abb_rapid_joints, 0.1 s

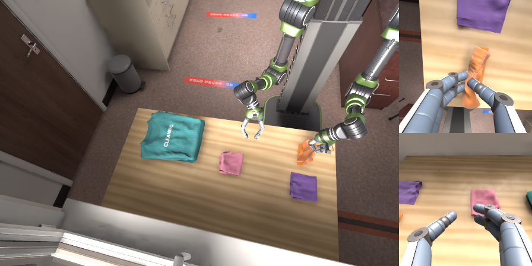R joints 32 2 123 57 -102 60, 544 -341 943, 74 -1 -67, 4 -100 7, 30, tips 0 -24 145, 12 23 146, -12 23 146. L joints -19 18 102 39 -99 120, 538 -8 884, 7 -4 -100, -1 -100 4, 0, tips 0 11 145, 12 -4 147, -12 -4 147. Torso joints 568. Base. Camera 1071 -378 2022, -41 -19 -89, -20 97 -11
T_ROB_R: MoveAbsJ [32.1,1.8,122.6,57.3,-102.3,60.5], vmax, fine, tool0;
T_ROB_R: g_MoveTo 29.8;
T_ROB_R: Set_thumb [0.0,-24.2,145.3];
T_ROB_R: Set_index [11.5,22.5,146.2];
T_ROB_R: Set_middle [-11.5,22.9,146.3];
T_ROB_L: MoveAbsJ [-18.7,17.9,102.3,38.9,-98.6,120.4], vmax, fine, tool0;
T_ROB_L: g_MoveTo 0.0;
T_ROB_L: Set_thumb [0.0,10.8,145.1];
T_ROB_L: Set_index [11.5,-4.0,147.0];
T_ROB_L: Set_middle [-11.5,-3.8,146.7];
Set_torso [568.3];
Set_base [0.0,0.0,0.0];

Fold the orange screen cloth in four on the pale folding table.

T_ROB_R: g_MoveTo 30.2;
T_ROB_R: Set_thumb [0.0,-23.8,144.9];
T_ROB_R: Set_index [11.5,22.9,146.3];
T_ROB_R: Set_middle [-11.5,23.3,146.4];
T_ROB_L: MoveAbsJ [-19.5,19.0,105.5,37.5,-100.8,122.2], vmax, fine, tool0;
T_ROB_L: Set_thumb [0.0,-6.3,137.1];
T_ROB_L: Set_index [11.5,10.5,139.5];
T_ROB_L: Set_middle [-11.5,10.1,139.8];
Set_base [0.0,-0.1,0.0];
